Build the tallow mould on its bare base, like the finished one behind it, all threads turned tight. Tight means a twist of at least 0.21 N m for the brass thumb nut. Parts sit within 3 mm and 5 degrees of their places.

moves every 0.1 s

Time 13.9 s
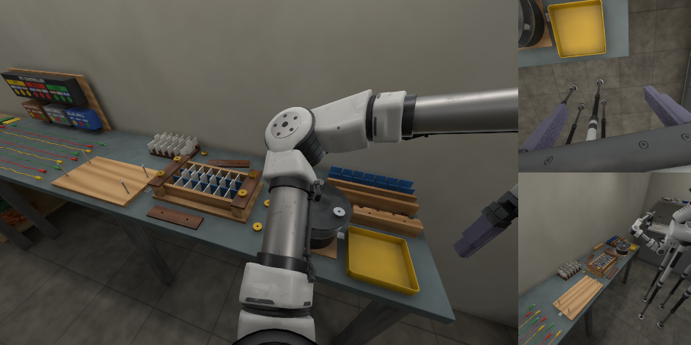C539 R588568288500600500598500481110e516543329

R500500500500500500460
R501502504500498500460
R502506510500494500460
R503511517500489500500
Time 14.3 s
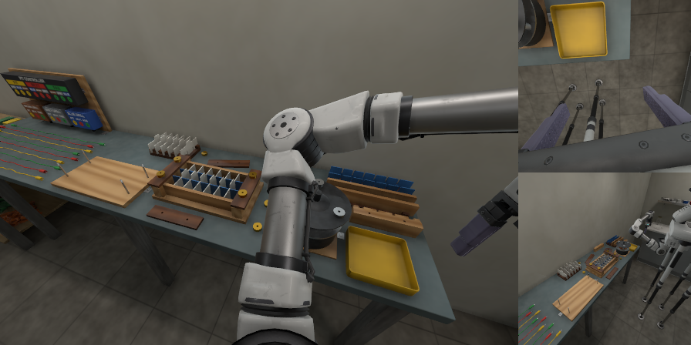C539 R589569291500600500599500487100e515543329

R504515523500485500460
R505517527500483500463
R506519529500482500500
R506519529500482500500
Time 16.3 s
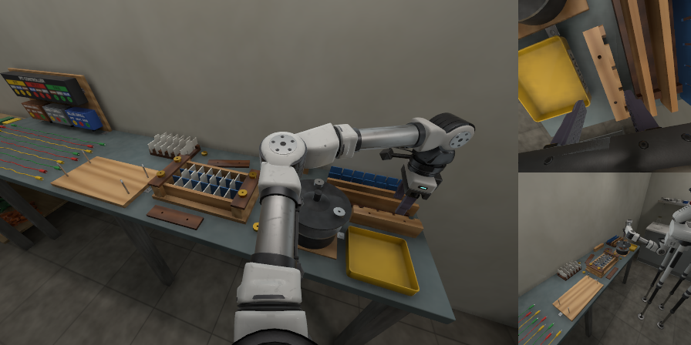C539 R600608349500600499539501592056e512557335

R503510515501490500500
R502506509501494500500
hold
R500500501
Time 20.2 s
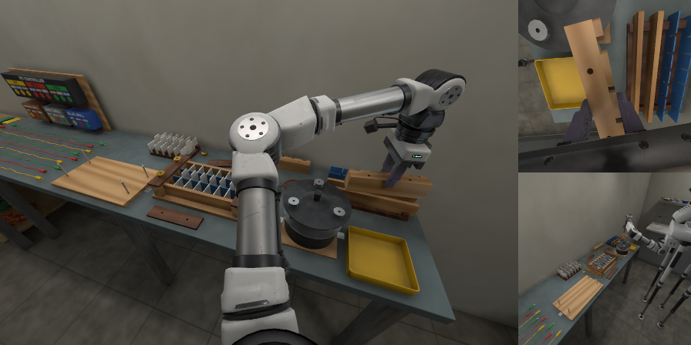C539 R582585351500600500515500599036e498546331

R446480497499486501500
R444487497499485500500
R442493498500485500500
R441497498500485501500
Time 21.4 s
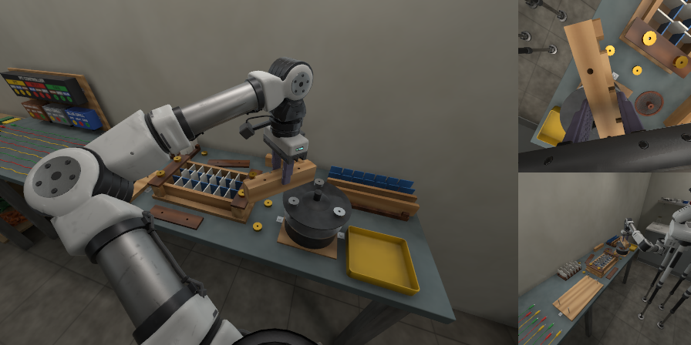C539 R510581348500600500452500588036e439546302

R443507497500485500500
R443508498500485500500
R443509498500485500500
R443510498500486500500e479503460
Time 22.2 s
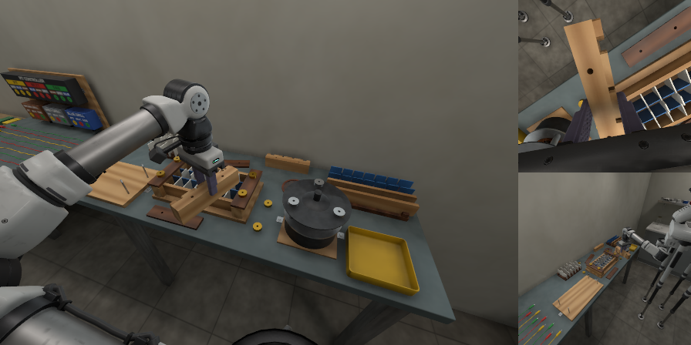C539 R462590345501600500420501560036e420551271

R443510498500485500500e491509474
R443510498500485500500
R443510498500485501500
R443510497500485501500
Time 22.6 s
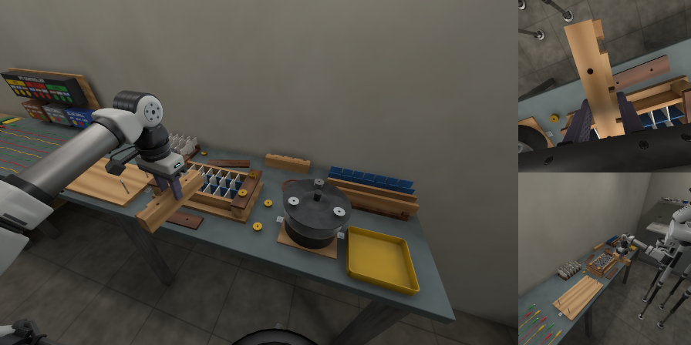C539 R439594345501600499409501541036e417555261

R444510497500486500500
R446509498500486500500
R451508498500487501500
R461506498500490501500
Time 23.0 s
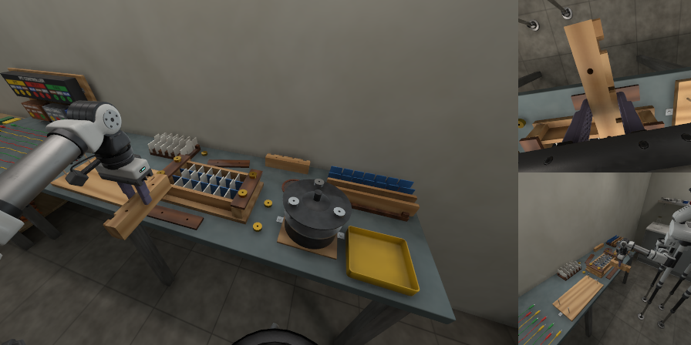C539 R417599343501600499403501522036e416558256

R473504499500493501500
R486502500
hold
hold
hold
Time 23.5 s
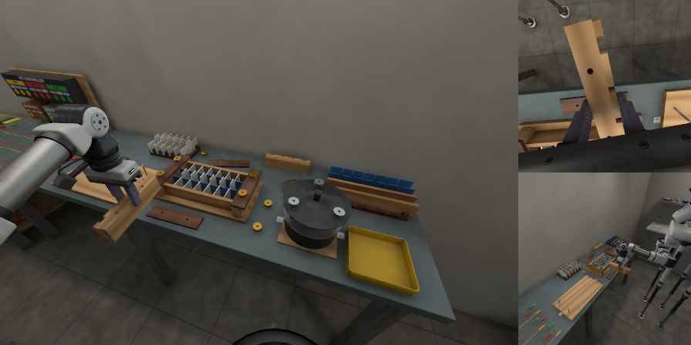C539 R412600343501600499402501518036e415559256

hold
hold
B501503499
B503508498
B506514496
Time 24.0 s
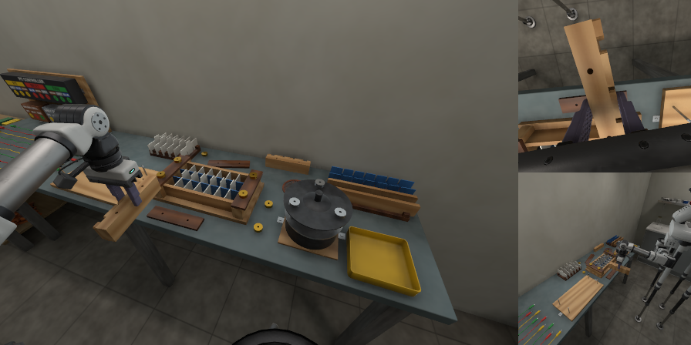C539 R412599343500600499402500518036e416559255

B508519495
B510524493
B512529492
B514533491
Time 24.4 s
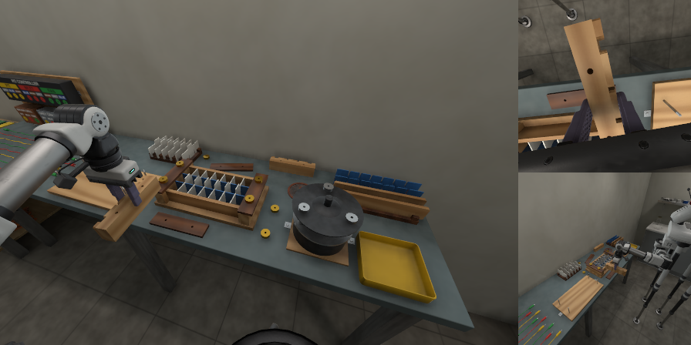C539 R412599343500600499402500518036e417559255

B515536490
B516539489
B517542489
B518544489
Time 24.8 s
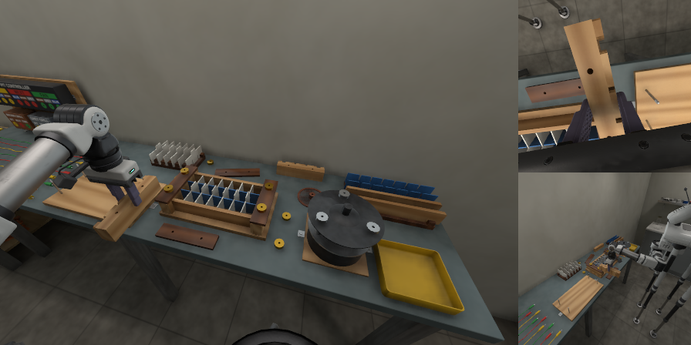C539 R412599343500600499402501518036e417559254

B519544488
B519543488
B518543488
B517542488
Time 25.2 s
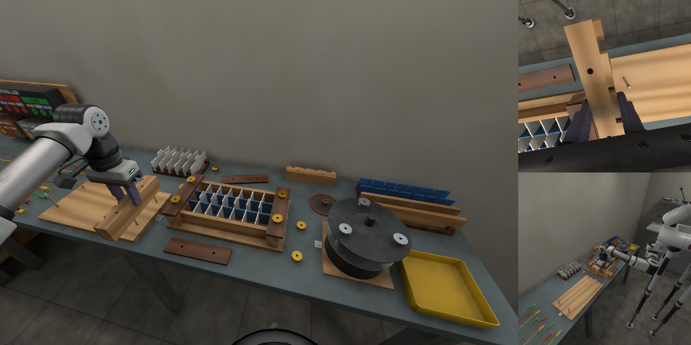C539 R412600343500600499402501518036e415559256

B516539489
B515536490
B514533491
B512529492
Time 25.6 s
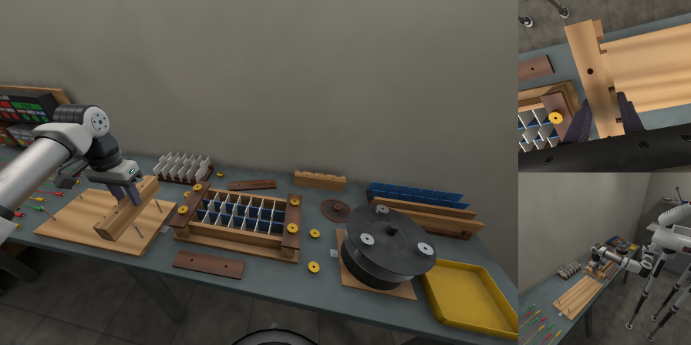C539 R412600343501600499402501518036e417559254

B510524494
B508518495
B505513496
B503508498
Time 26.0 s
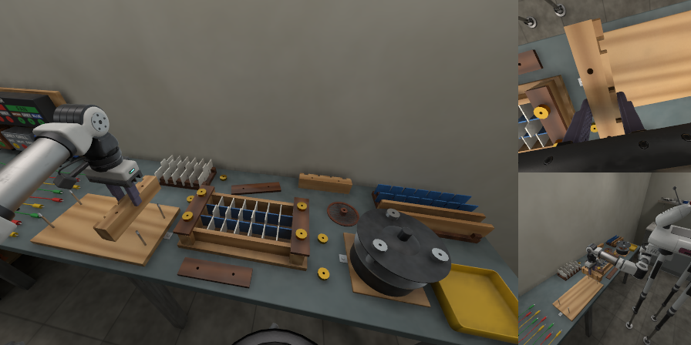C539 R412600343501600499402501518036e415559255

hold
hold
hold
R510502499
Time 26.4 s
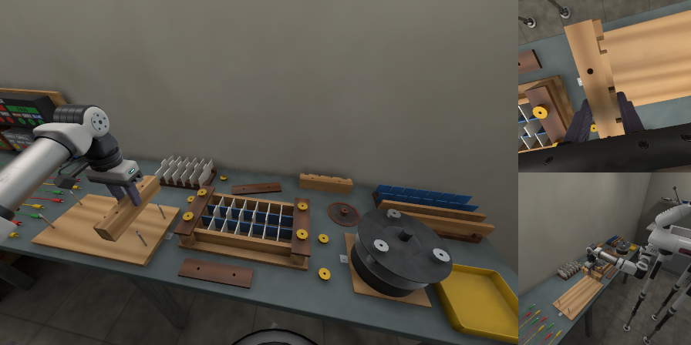C539 R412600343500600499402501518036e415559256

R519507498
R517512499
R508513499
R501512500
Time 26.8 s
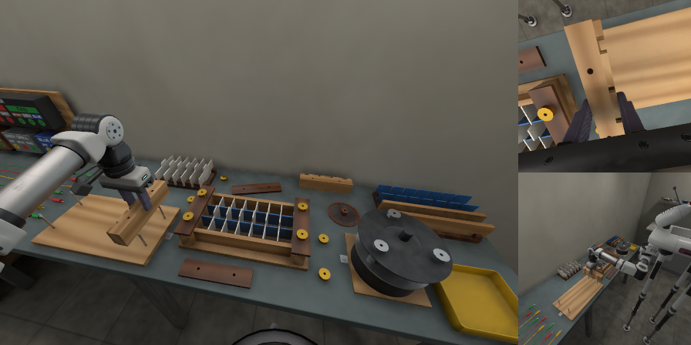C539 R418605343500600499402500518036e415560255

R499509500
R500507500
R500506500
R500507500
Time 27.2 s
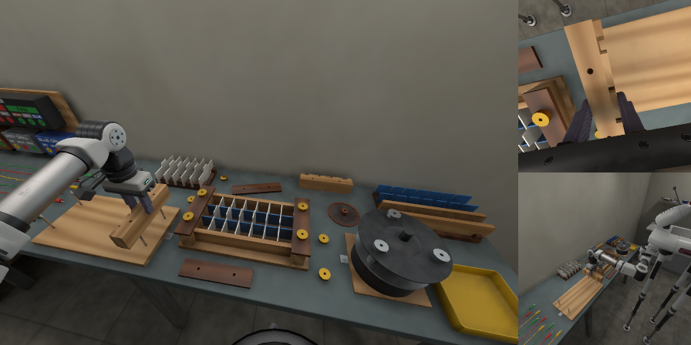C539 R417608343500600499402500518036e414562254

R500508500
hold
R500501499
hold
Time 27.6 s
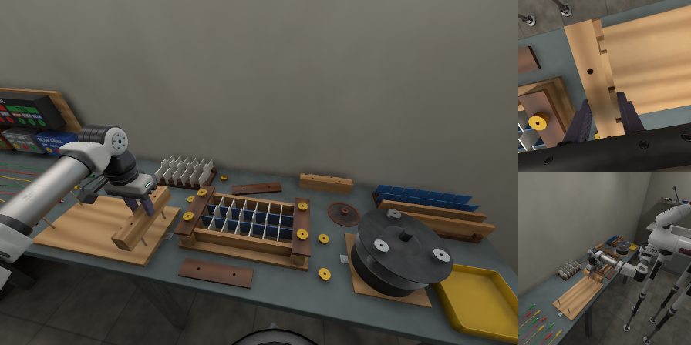C539 R418610343500600499402500518036e414563254

hold
R500508500
R500518500
R500524500
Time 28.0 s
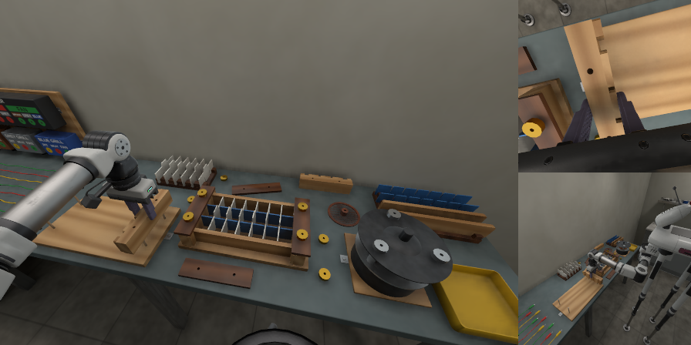C539 R418615343500600499402500518036e414565254

R500523500
R500521500
R500517500
R500510500
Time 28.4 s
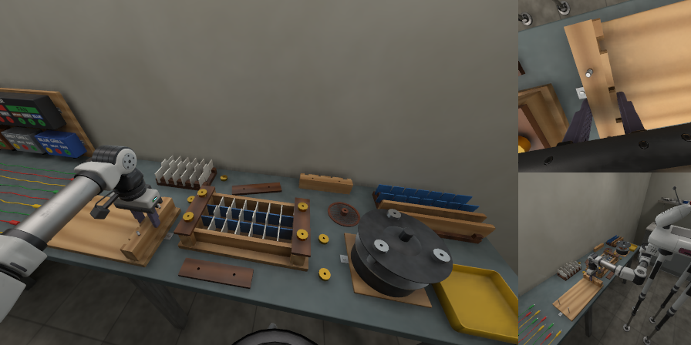C539 R418623343500600499402501518036e413569254

R500503500
hold
hold
R500500500500500500515
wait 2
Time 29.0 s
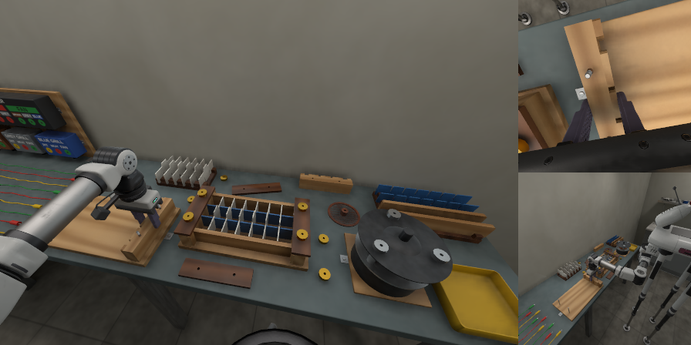C539 R418623343500600499402500518042e413570254

hold
hold
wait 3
R500490500
R501478500
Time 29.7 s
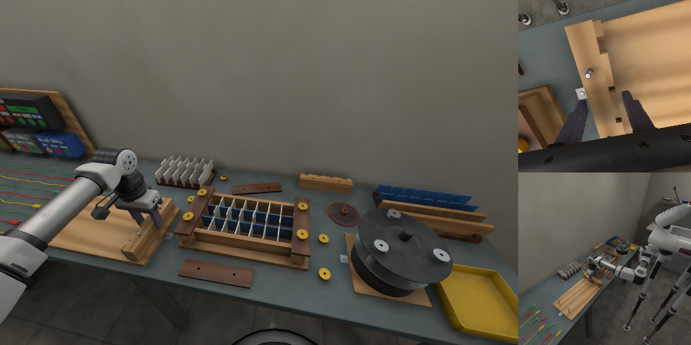C539 R418622343500600499402501518051e413569254

R502466500500499500500
R506461502500498500500
R521467507500494500500
R539479512500489500500
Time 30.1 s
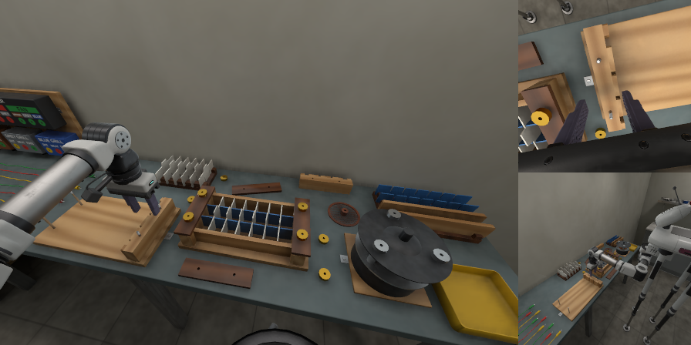C539 R421608344500600500401500514051e415562256

R550492515500485500500
R552498517500483500500
R553501517500483500500
R553502518500484500500
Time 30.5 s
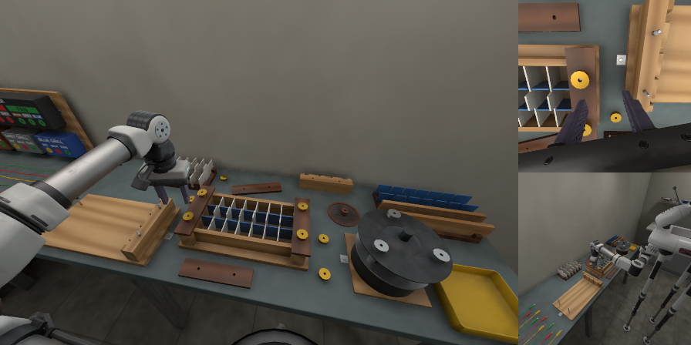C539 R439606350500600499400500494051e417557265

R553502517500484500500
R553502517500483500500
R553501517500483500500
R553501517500484499500
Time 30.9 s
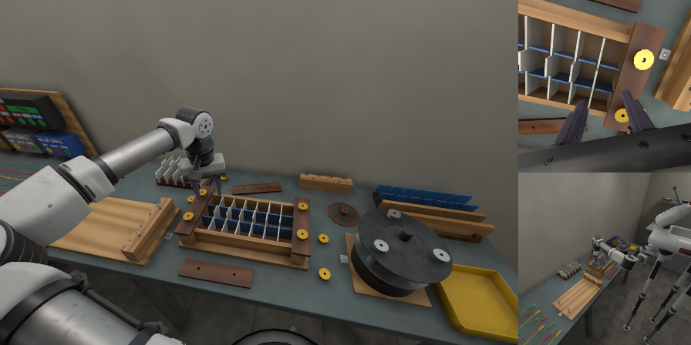C539 R462606357499600499404499471051e423553279

R553501517500484499500e518496536
R553501517500483500500
R553501518501483500500
R552501518501484500500
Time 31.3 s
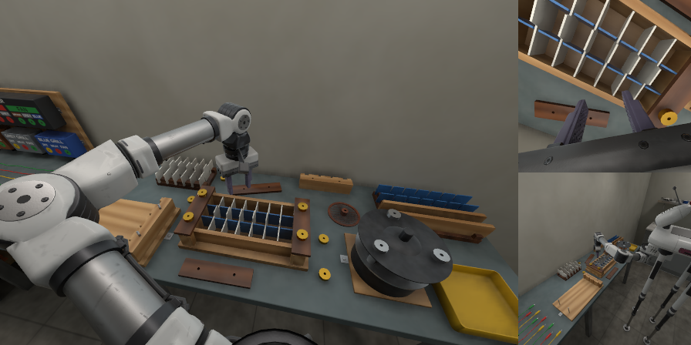C539 R487607365500600499415499447051e432550295

R552501517500484500500
R553501517500484500500e530504537
R553501517501483500500e531512538
R553501518501483500500
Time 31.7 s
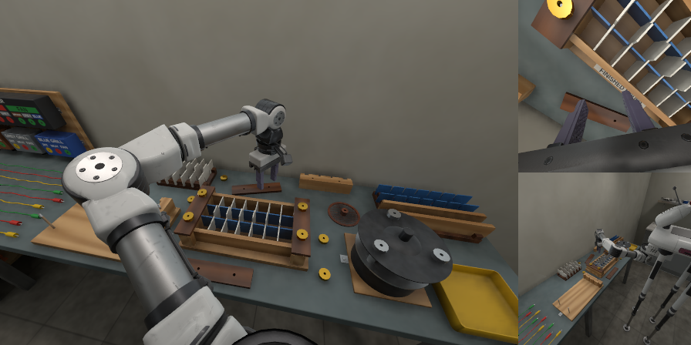C539 R509607372500600499430499428051e444551310

R553501518501484500500
R553501517500484499500
R553500517500484499500
R552500517501483500500
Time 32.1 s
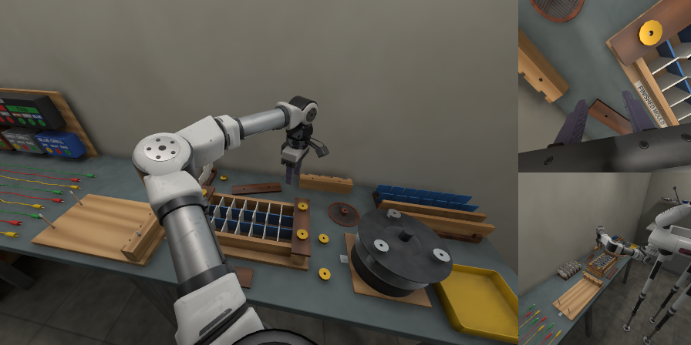C539 R531608380500600498449498414051e462551323

R553500517501483500500
R552500517501484500500
R549501517500485500500
R545501515501486500500
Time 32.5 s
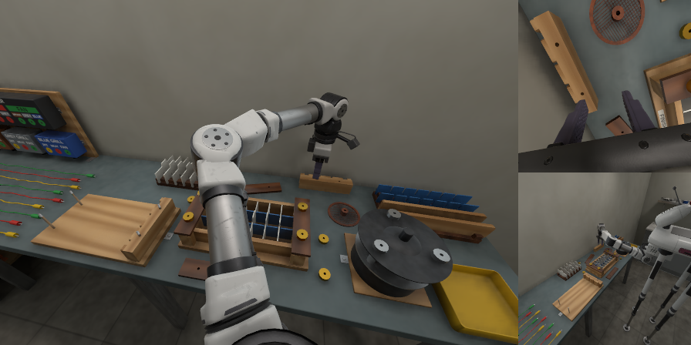C539 R552608387500600498471498404051e482551331

R535501512501489500500
R524500508501493500500
R512500504
R505500502500499499500
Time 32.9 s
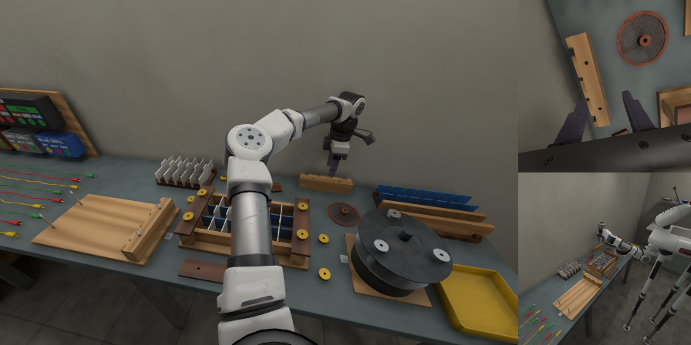C539 R563609390500600498482498402051e494552333

hold
R500500500
R500501500501500500509
R501508505
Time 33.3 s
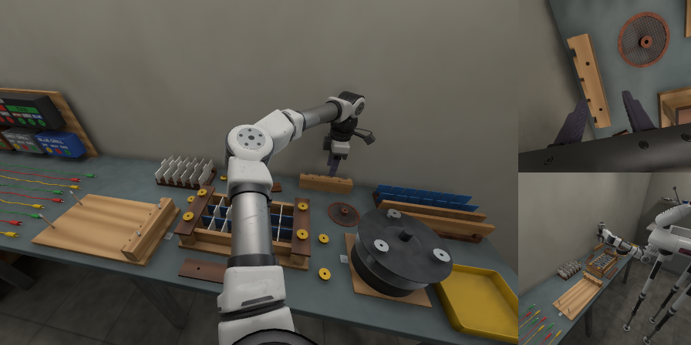C539 R563609390500600498482498402051e494553334

R501517510502500500500
R502527511
R502530509
R501527505501500500500
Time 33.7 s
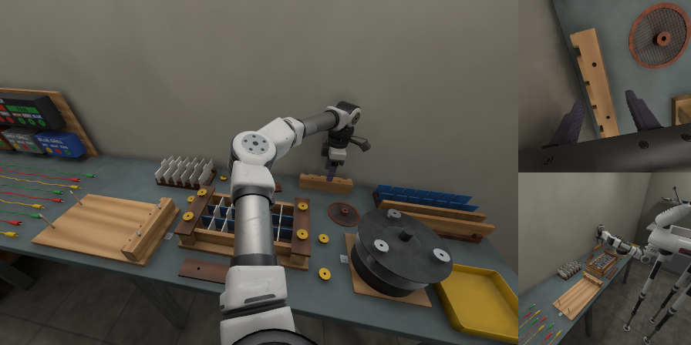C539 R564618394500600500482500402060e496558335

R500522502
R500519501
R500518501
R500517500
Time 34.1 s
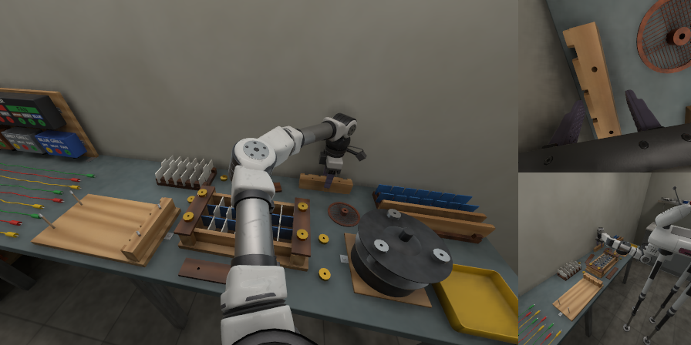C539 R564627395500600501482501402060e496562336

R500516499
R500510500
hold
hold
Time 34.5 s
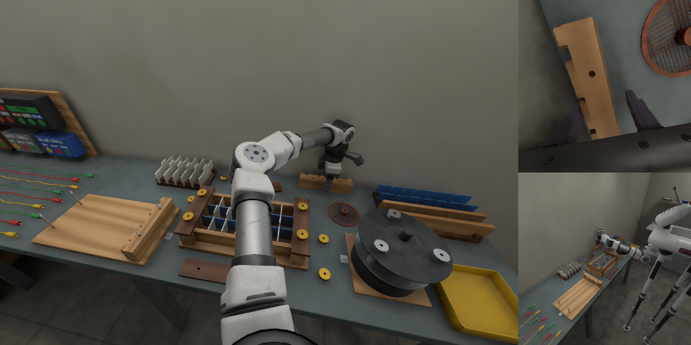C539 R564631395500600501482501402060e495564336

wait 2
R500500500500500500460
R500500500500500500460
R500500500500500500460
R500500500500500500460
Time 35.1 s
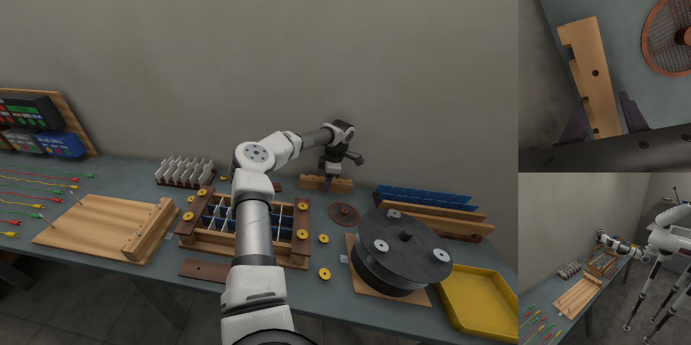C539 R564631395500600501482501402036e496564336

R500500499500500500460
R500500500500500500490
R500500500500500500490
R500500500500500500490
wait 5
R500489500
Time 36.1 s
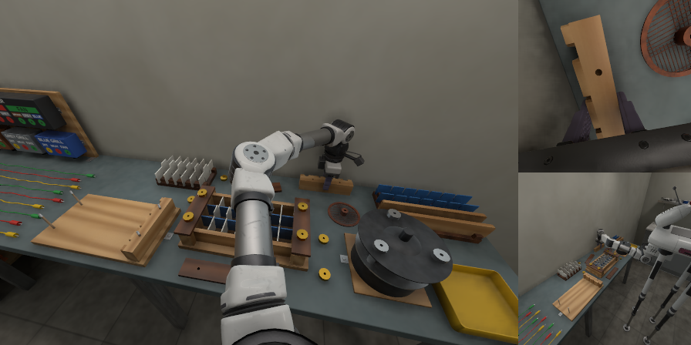C539 R564631395500600501482501402036e495564336

R500477499
R500462499
R499453499
R498446499
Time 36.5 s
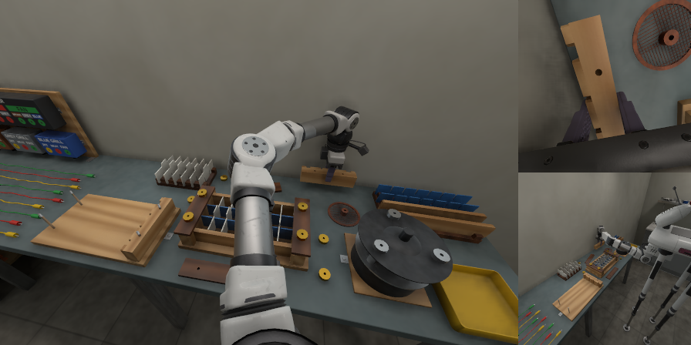C539 R564618395500600501482501402036e496557335

R493446497500502500500
R476459493500506500500
R458476490500510500500
R446491488499512500500e449495488
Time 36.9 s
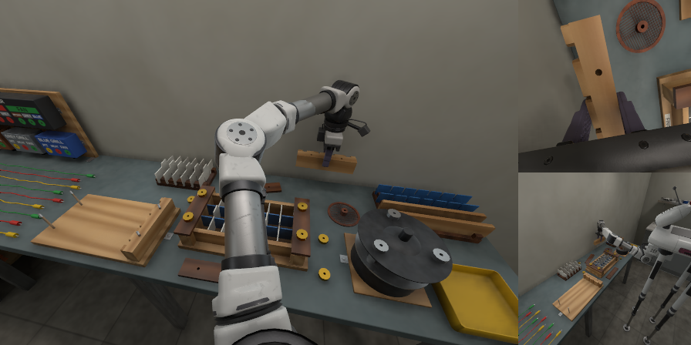C539 R555601392501600502474502403036e487548331

R443498488499513500500
R443502487499513501500
R443501487499514501500
R443500487499514501500
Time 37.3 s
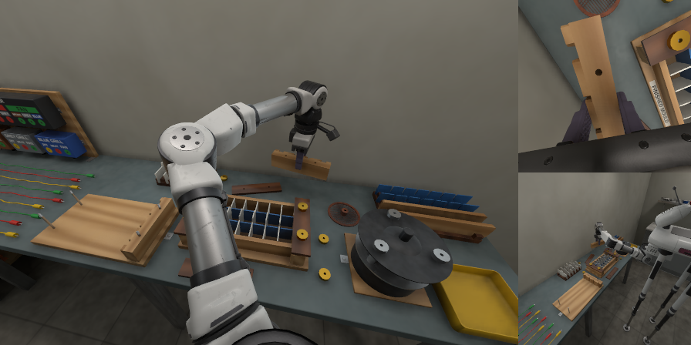C539 R532600387501600501456501410036e466548324

R443501488500513500500
R443501488500513500500
R443501488499513500500
R443500488499513501500
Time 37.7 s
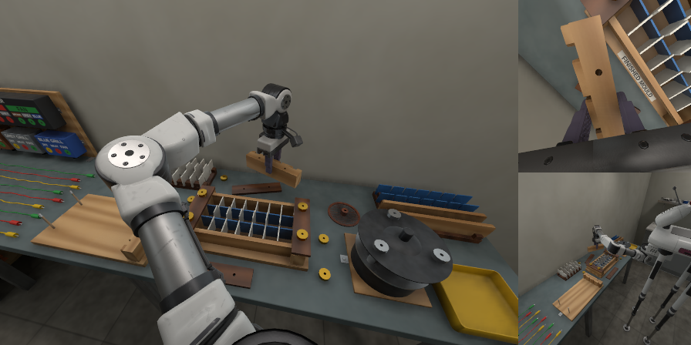C539 R511601383501600501442501419036e449549313

R443501488500513501500
R443500487500513500500
R444500487499513500500
R444500488499513500500e474510472
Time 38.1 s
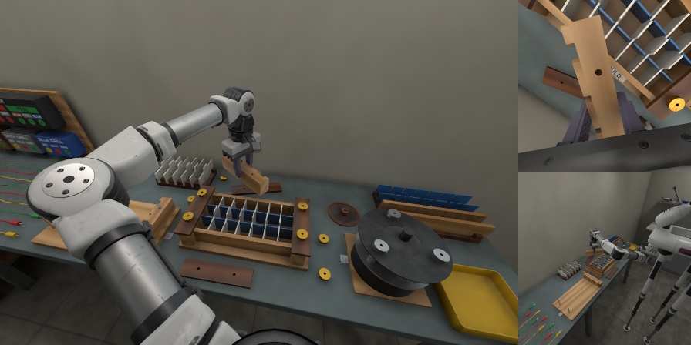C539 R484601377501600501426501433036e436551301

R444501488500513501500
R443500488500513501500
R443500488500514500500
R443500488500514500500
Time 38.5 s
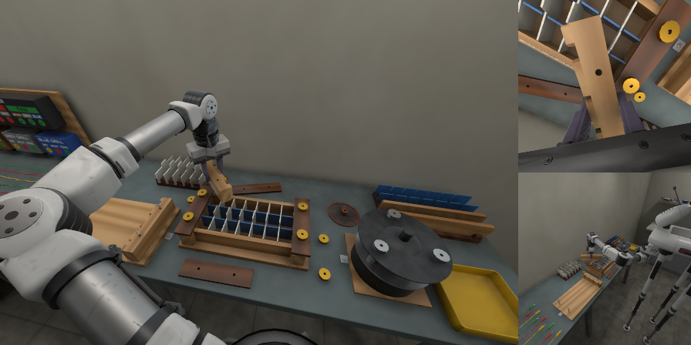C539 R460602372501600500414501449036e426555289

R443500488500513500500
R443499488500513501500
R443500488500513501500
R444500488499513500500
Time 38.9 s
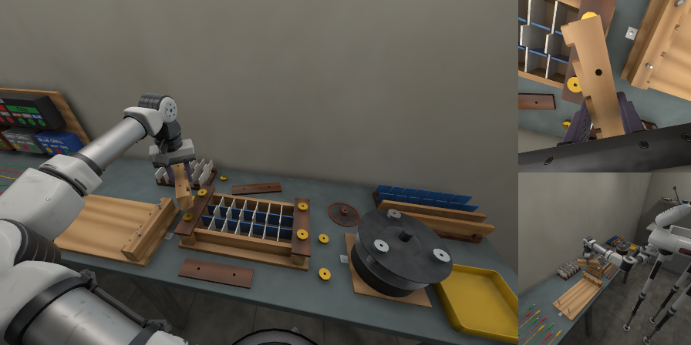C539 R437602367501600501406501466036e421557279

R444500488499513500500
R443499488500514501500
R443499487500514501500
R443500488500513500500
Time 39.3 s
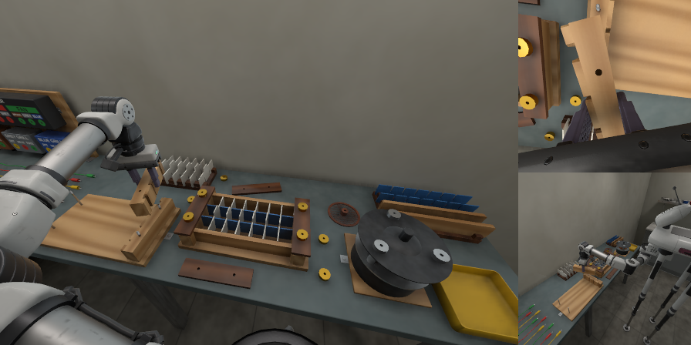C539 R416602362501600500402501483036e419559273

R443500488500513500500
R443499488500513501500
R444499488500513501500
R446499489500513501500
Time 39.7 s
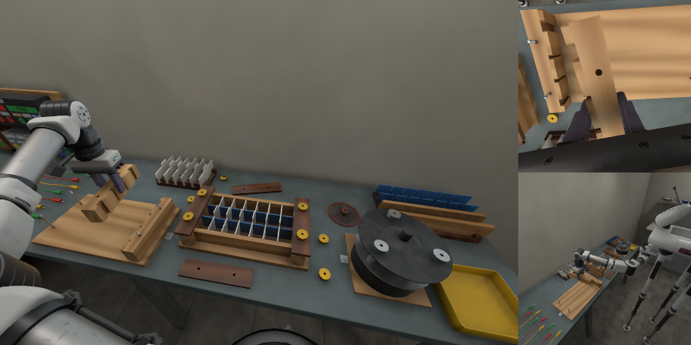C539 R392603357502600500400502501036e418561273

R451499490500512501500
R462498492500509501500
R474498494500507501500
R486499498
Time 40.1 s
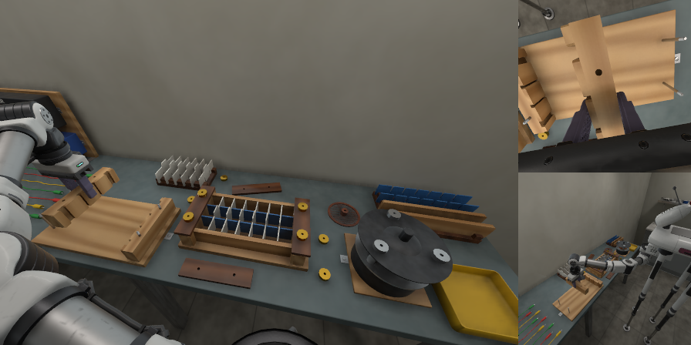C539 R373603352502600499402502518036e420561278

R495499500
hold
hold
hold
B500501500
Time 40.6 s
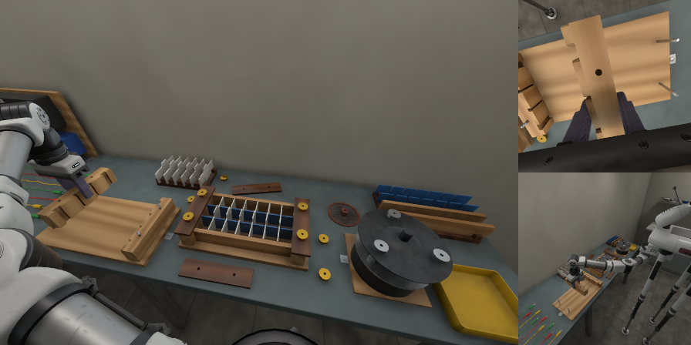C539 R372603352501600499402501519036e420561279

B500505500
B500511500
B500519501
B500527501
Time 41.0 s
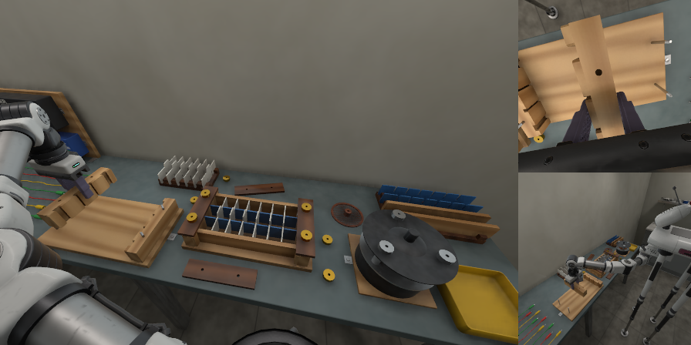C539 R371603353501600499402501519036e420561279

B499534501
B499538501
B499540501
B500540501
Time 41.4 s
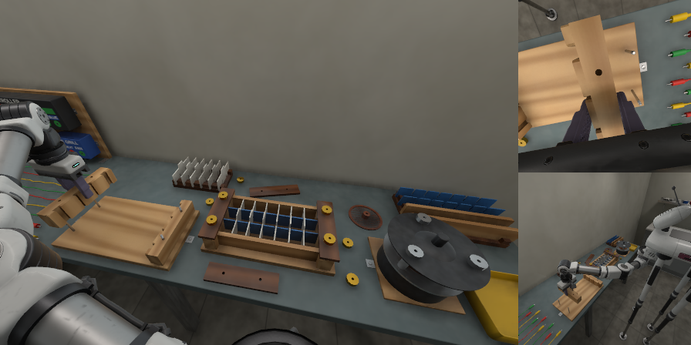C539 R372603352501600499402501518036e420561279

B500538501
B500534501
B499529500
B499523500
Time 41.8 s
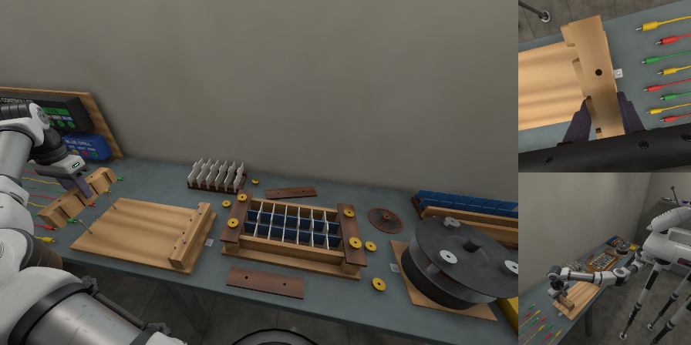C539 R372603352501600499402501519036e420561279

B500516500
B500508501
hold
hold
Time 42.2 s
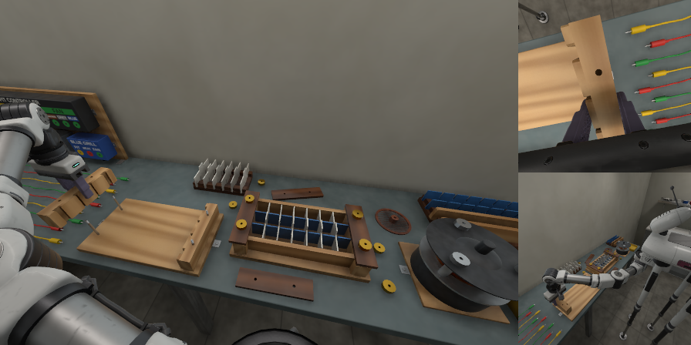C539 R372603352501600499402501519036e420561279

hold
hold
hold
hold
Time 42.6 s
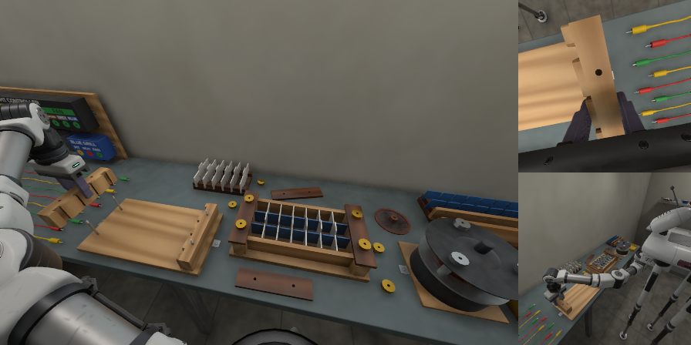C539 R372603352501600499402501519036e420561279

R510501499
R519504498
R519508497
R514511497
